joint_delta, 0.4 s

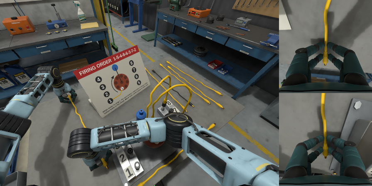R joints 55 -17 -93 88 56 -96 153, 231 174 30, 0 -1 -100, 65 -76 0, 4, tips 18 -10 129, 19 9 129, -19 12 130, -19 -13 130. L joints 55 42 -43 49 57 -88 -54, 566 454 30, 1 1 -100, -64 76 0, 4, tips 18 11 129, 19 -9 129, -19 -12 130, -19 12 130. Torso joints 753. Base. Head 0 49. Camera 133 3 590, 66 0 -75, 0 -100 0

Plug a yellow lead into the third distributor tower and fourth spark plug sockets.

R505497509506505488503496t500520489i500470480m500467479r500533479 L502507503513503487504496t500479489i500530480m500534478r500465478 B500500500
